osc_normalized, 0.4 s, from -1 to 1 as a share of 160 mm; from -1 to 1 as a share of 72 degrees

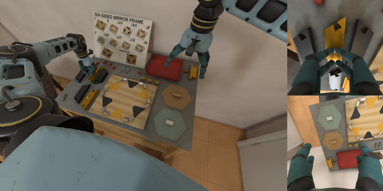R 463 47 304, 0 0 -100, 0 100 0, 112, tips 19 -66 131, 19 66 131, -19 66 131, -19 -66 131. L 418 602 37, -8 -2 -100, 24 -97 0, 3, tips 19 9 131, 19 -10 131, -19 -9 131, -19 9 131. Base. Head 28 57. Camera 115 35 590, 48 25 -84, 47 -88 0

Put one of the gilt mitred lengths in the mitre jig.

[0.000, 0.000, 0.000, 0.000, 0.000, 0.000, -1.00, 0.000, 0.000, 0.000, 0.000, 0.000, 0.000, 0.000, 0.000, 0.000, 0.000, 0.000, 0.000, -0.004, 0.004, 0.079, 0.000, 0.000, 0.000, 1.00, 0.000, -0.048, -0.028, 0.000, 0.086, -0.046, 0.000, 0.085, -0.042, 0.000, -0.085, -0.042, 0.000, 0.000, 0.000, 0.000, 0.000]
